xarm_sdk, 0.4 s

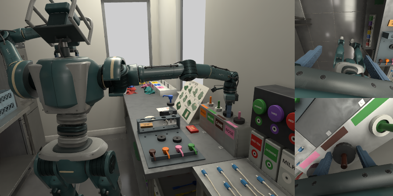R 256 -783 186, 0 0 -100, 98 -20 0, 64. L 322 144 487, 0 0 -100, 0 -100 0, 110. Base. Camera -796 -425 595, 96 9 -28, 8 -100 -5
right.set_servo_cartesian([256.0, -783.5, 185.9, 179.9, -0.2, 78.3])
right.set_gripper_position(497)
left.set_servo_cartesian([321.9, 144.0, 487.3, 180.0, 0.0, 0.0])
left.set_gripper_position(850)
base.move(0.0, 0.0, 0.0)

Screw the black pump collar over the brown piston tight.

right.set_servo_cartesian([255.8, -783.4, 184.8, 179.8, -0.2, 78.0])
right.set_gripper_position(373)
left.set_servo_cartesian([321.9, 144.1, 487.4, 180.0, 0.0, 0.0])
base.move(-0.2, -0.1, 0.0)
